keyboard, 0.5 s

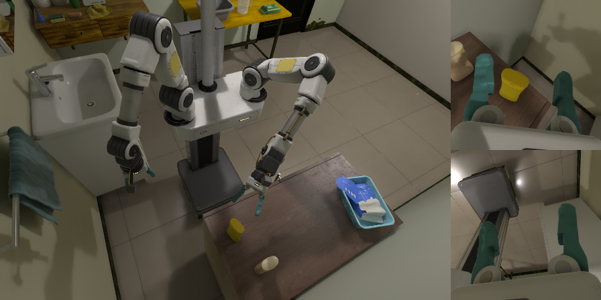R -252 720 353, 0 100 0, -90 0 -44, 72. L 118 698 253, -46 41 -79, -86 0 50, 72. Camera 1741, 6 83 56, 100 -7 0

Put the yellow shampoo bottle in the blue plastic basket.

R> f46 s1 L> f46
